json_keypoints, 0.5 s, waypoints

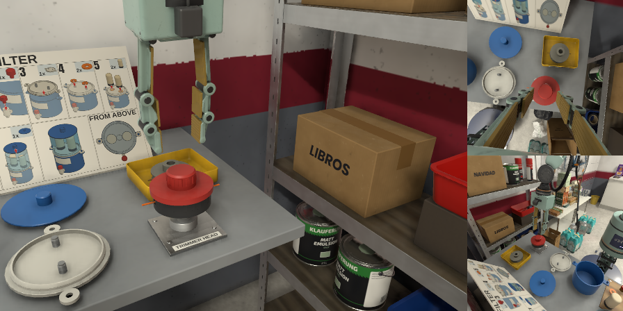R 594 -494 194, 13 -3 -99, 0 -100 3, 64. Camera 46 -275 423, 78 -47 -42, -51 -86 1
{"arm": {"points": [578.7, -490.3, 313.0, 594.0, -452.5, 192.6, 594.0, -536.2, 195.4]}}

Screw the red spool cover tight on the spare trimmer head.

{"arm": {"points": [530.5, -467.7, 339.6, 574.8, -415.5, 224.3, 569.7, -535.0, 230.4]}}
